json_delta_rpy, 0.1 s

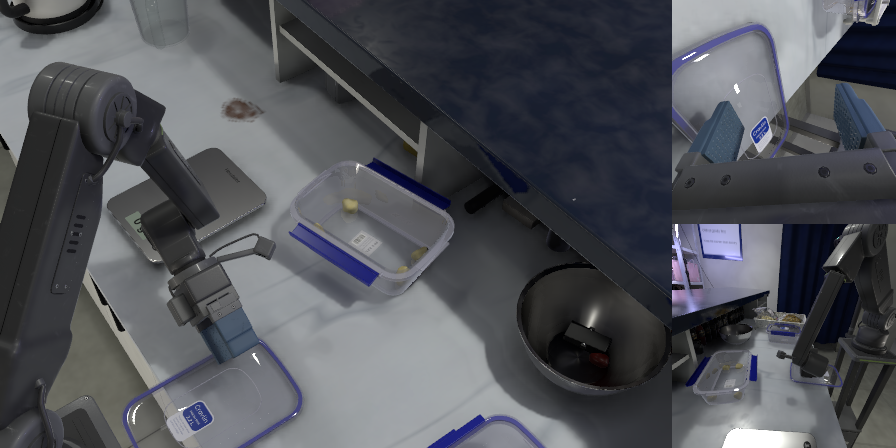R 276 77 79, 0 -85 -53, 3 -53 85, 88. Camera 78 -439 936, 38 54 -75, 81 -58 -1

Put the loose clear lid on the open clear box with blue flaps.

{"arm": {"position": {"x": -20.0, "y": 10.4, "z": -2.3}, "rotation": {"roll": -1.6, "pitch": -0.3, "yaw": 0.1}, "grip": 0.90}}
